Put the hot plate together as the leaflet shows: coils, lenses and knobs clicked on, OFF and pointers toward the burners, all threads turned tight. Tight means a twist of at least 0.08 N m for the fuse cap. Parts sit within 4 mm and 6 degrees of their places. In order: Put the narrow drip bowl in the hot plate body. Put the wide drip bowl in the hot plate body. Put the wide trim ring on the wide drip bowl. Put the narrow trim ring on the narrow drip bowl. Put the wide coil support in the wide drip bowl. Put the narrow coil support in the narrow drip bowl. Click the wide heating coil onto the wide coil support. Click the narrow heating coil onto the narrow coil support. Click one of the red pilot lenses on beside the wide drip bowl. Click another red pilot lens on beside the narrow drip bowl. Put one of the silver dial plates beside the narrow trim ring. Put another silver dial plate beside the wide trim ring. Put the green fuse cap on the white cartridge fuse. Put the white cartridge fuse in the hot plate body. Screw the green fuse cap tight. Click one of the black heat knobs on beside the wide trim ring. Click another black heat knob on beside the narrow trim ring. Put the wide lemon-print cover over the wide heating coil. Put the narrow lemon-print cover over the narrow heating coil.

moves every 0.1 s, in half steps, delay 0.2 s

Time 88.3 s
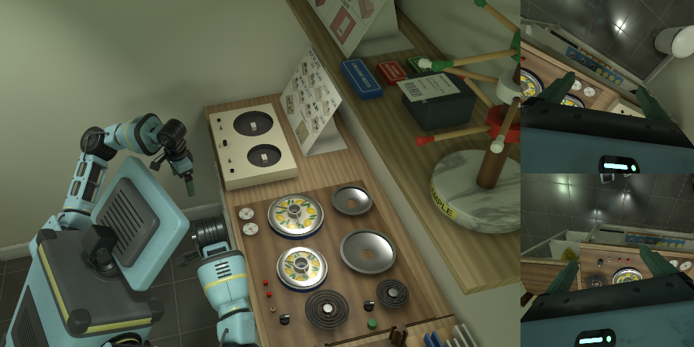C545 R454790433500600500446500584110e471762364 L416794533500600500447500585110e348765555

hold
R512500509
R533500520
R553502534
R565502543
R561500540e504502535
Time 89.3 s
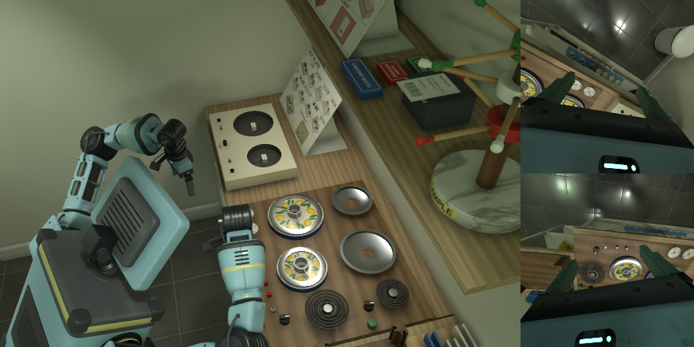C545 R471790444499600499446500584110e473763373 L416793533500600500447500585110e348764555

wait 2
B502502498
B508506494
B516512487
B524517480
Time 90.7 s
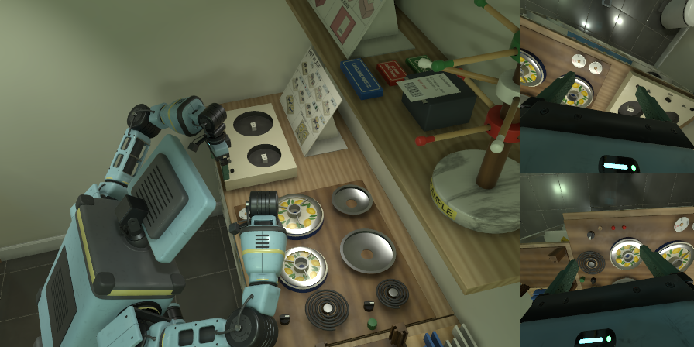C545 R490790456500600500462500592110e480764388 L452794554500600500463500593110e393764591

B541530466
B537526470
B531522475
B524517480
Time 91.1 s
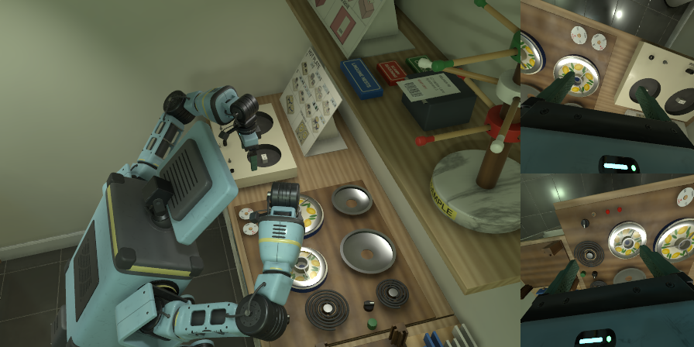C545 R503790462500600500472500596110e485764395 L475794564500600500473500596110e419764605

B516512486
B508506493
hold
hold
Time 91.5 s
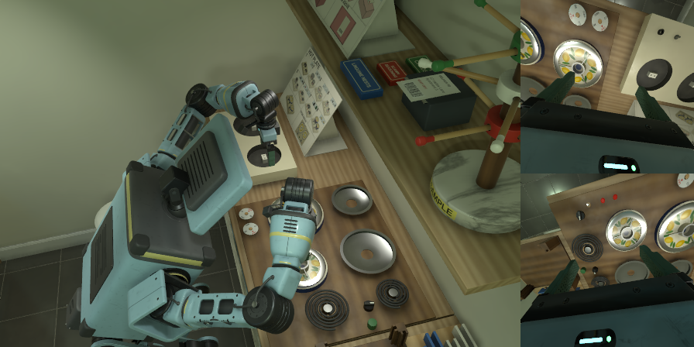C545 R510790465499600500477500597110e488764398 L488794567500600500478500598110e431764611

hold
hold
R504504502500502500460 L505504501500498500460
R514516508502512503460 L519514500501492497460
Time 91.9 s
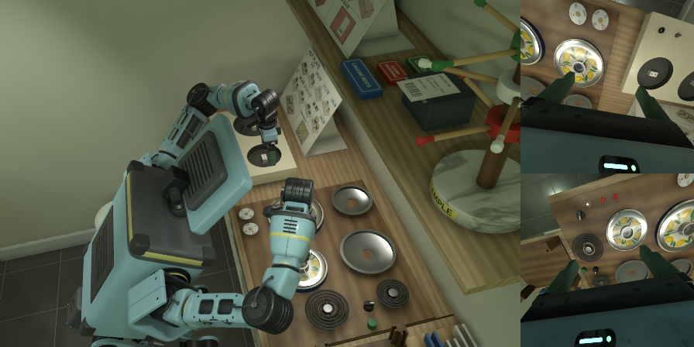C545 R509790464500600500477500597110e487764397 L487793567500600500478500598110e431764611

R526534517504526507460 L539530500504486495460
R541554527504540511460 L566548501507478491460
R554566533505550513460 L584560501509472488460
R559574537506554515461 L592566501509468488461e544512472
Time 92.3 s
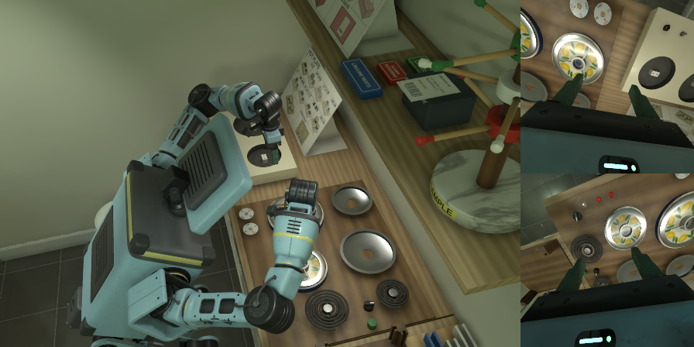C545 R513795467496600502490498600068e490767400 L493798567502600502471499596068e435766609

R560574539508556514500 L593568503509466488500
R560574539508556514500e520530530 L594568502510466485500
R560574539506556515500 L594568502510466485500
R560576539506556515500 L593568503508466486500
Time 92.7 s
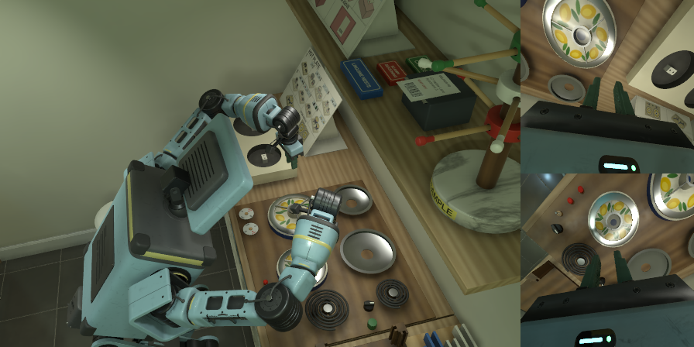C545 R526810475488599510531494595022e495774406 L513812567509599510449496586022e446770602

R561576540508558514500 L593568503508466486500
R563574539507558512500 L592568501510466485500
R560572539507556512500 L589566501510466485500
R550564533507548512500 L578560502508470486500
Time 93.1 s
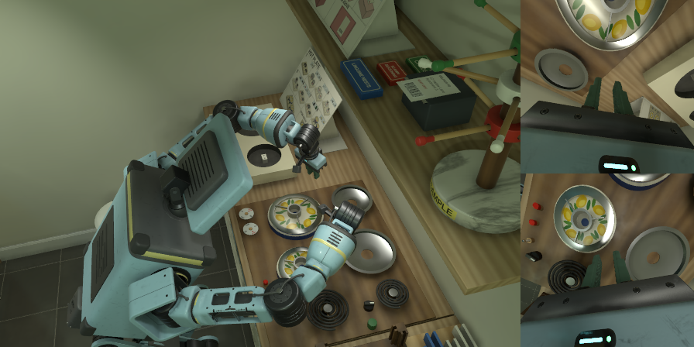C545 R539826483483596521568496573022e500783415 L532827568515597520429497570022e458777591

R538554524505538509500 L564556502507476489500
R523548514503520505500 L539550500505486492500
R511544507 L518544499
R504528502 L505526501
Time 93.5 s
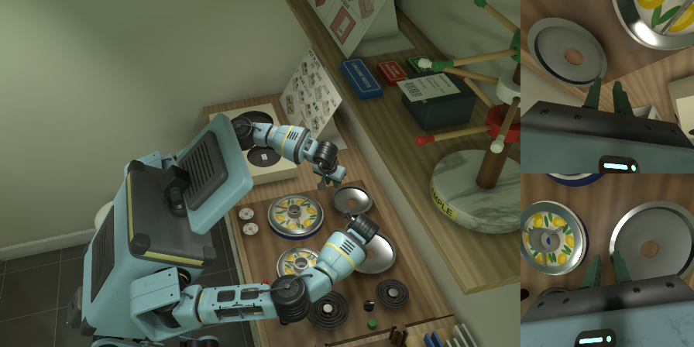C545 R549840489484594530588500548022e502791422 L548840568518594529416499554022e467785579

R501508502501500497500
L500500500
hold
hold
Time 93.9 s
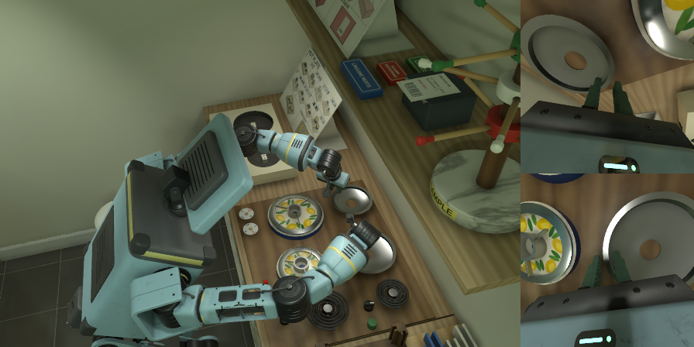C545 R550844490484594531588500547022e502793422 L549844568518594529416500554022e467787579

hold
R500506493 L497510502498498501500
R499514487498502501500 L493520504
R498520489 L496526505
R499518498 L498522501
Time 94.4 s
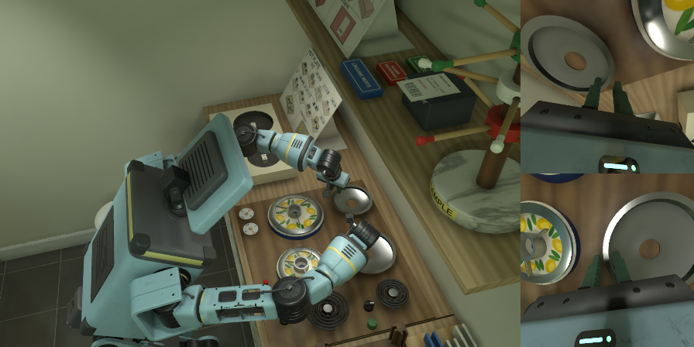C545 R550845489484594530588500547022e502794420 L548846569518594529415500553022e467788579

R500512500 L500512500
hold
hold
hold
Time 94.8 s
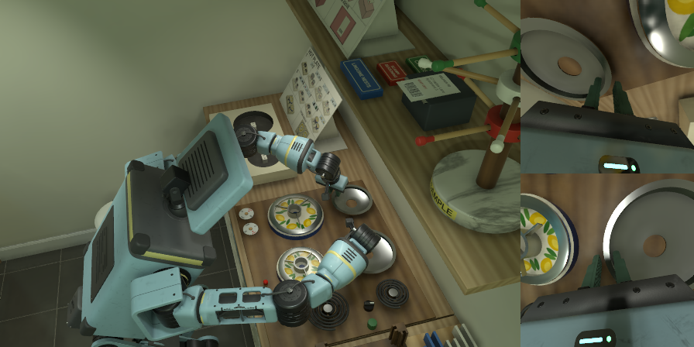C545 R550848488484594530589500546022e502795420 L548850569518594529415500553022e467789580

hold
R500498500500500500478 L499500498500500500478
hold
hold
hold
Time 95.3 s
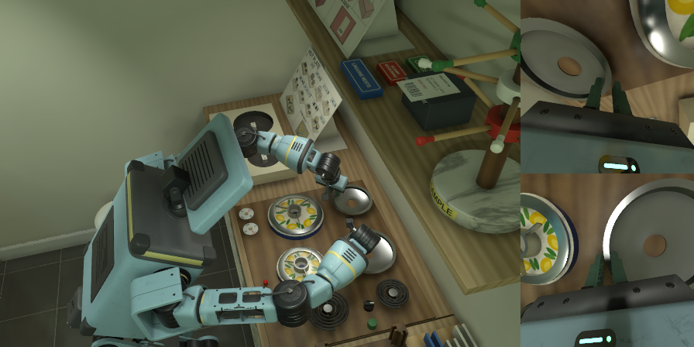C545 R550848488484594530589500546009e502795420 L548850569518594529415500553011e467789580

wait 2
R501498502 L500496500
R498480501 L500476500
R495464503500496500500 L498450497500502500500
R487462505502484499500 L487422487500510500500e489454504
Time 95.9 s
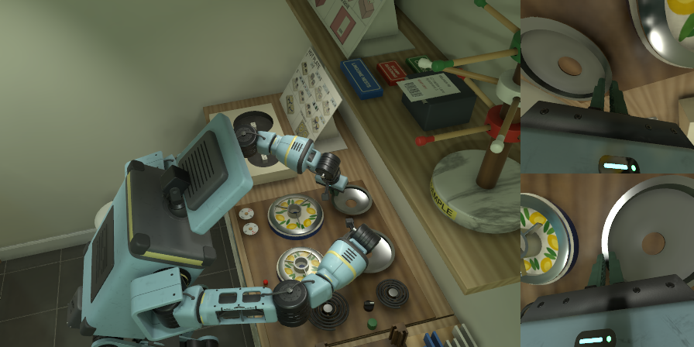C545 R550848488484594530589501546008e502794420 L548849569518594529415500553010e467788580

R480472510502470499500e499484517 L475408478500518500500e478438513
R476478510500458500500 L458408465500524500500e470438525
R476482510500452500500 L443422450500526500500
R472486512500448500500 L429454435500526500500
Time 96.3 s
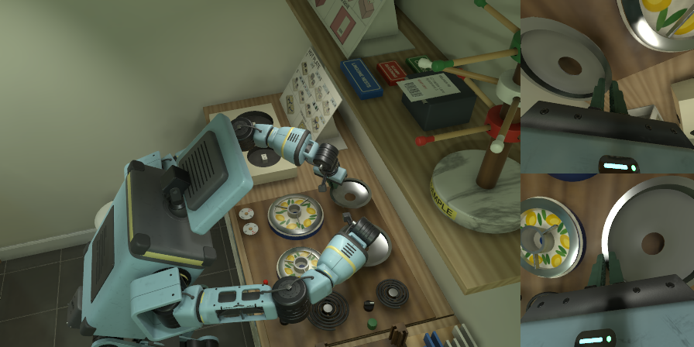C545 R547841489479594527580500559008e502791424 L544832565521594527420500560010e462777583

R472484512499448498500 L419476427500526500500
R472482512499448498500 L413494424501524502500
R472482512500450500500 L412498422498524501500
R472482512500450500500 L413502421498524501500e485480506
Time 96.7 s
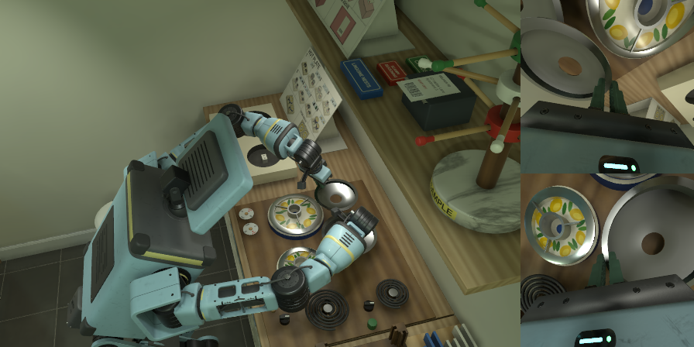C545 R541837492471594517552501585008e501790431 L529823551526594523434500575010e456770589

R471482510500448500500 L413502421498524501500e489478497
R471482510500448500500 L412502419499522503500
R474482511500450500500 L413502421499522503500e508502490
R478484511502456499500 L418502425498522501500e513508487
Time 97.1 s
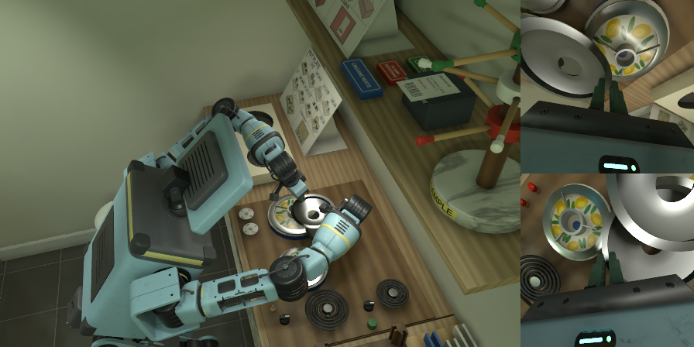C545 R535834494466594504516501599008e500788438 L510823535529594518448500586010e453765589

R480486510502462499500 L426502435498520501500
R485490506500472500500 L445502451500514500500
R490494503501482502500 L465500469500508500500
R497498502 L485500486498504501500
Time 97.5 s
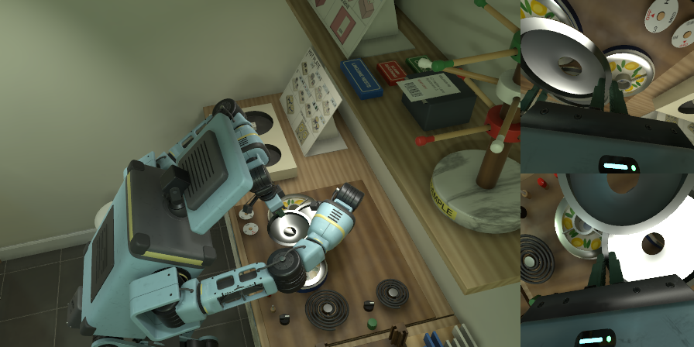C545 R530830496467594494484501599008e499786442 L493823520531594513462500593010e456765585

hold
R500498500500500500500
hold
hold
